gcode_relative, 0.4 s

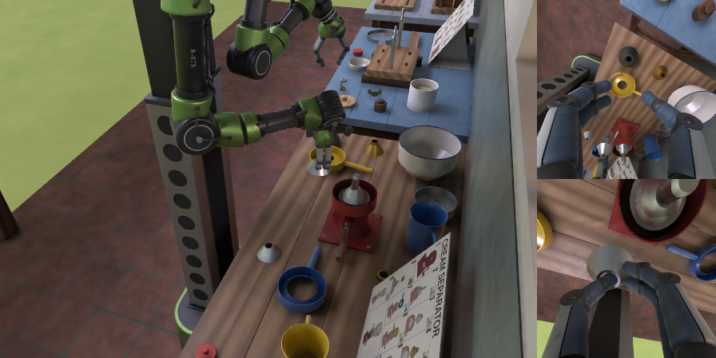R 284 25 215, 1 -2 -100, 40 -91 2, 3, tips 0 -16 145, 12 3 145, -12 4 145. L 203 441 350, 0 0 -100, 94 34 0, 40, tips 0 29 146, 12 -28 146, -12 -28 146. Base. Camera 540 -1064 1041, -29 73 -62, 94 34 -3

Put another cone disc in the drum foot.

T1 G91 G1 X74.6 Y-25.8 Z30.6 A-0.7 B-0.2 C-1.8 S0.0
T2 G91 G1 X0.0 Y0.0 Z0.0 A0.0 B0.0 C0.0 S40.1
